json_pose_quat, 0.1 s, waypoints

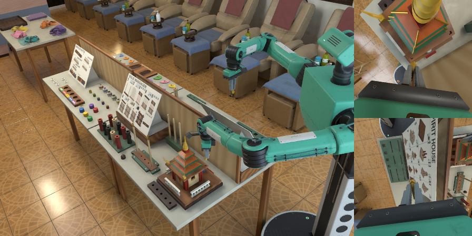R 450 -365 1281, 0 0 -100, 79 61 0, 8. L 628 -82 1045, -1 1 -100, -18 -98 -1, 8. Base. Camera 764 1170 2166, 1 -82 -57, -100 4 -7
{"right": {"position": [0.450, -0.365, 1.281], "rotation": [0.001, 0.439, 0.898, 0.001], "gripper": 0.008}, "left": {"position": [0.628, -0.082, 1.045], "rotation": [0.004, -0.996, 0.091, 0.005], "gripper": 0.008}, "base": [0.000, 0.000, 0.000]}

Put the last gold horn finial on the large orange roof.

{"right": {"position": [0.450, -0.364, 1.282], "rotation": [0.002, 0.439, 0.898, 0.001], "gripper": 0.000}, "left": {"position": [0.630, -0.080, 1.024], "rotation": [0.000, -0.996, 0.090, 0.001], "gripper": 0.000}, "base": [0.001, 0.000, 0.000]}
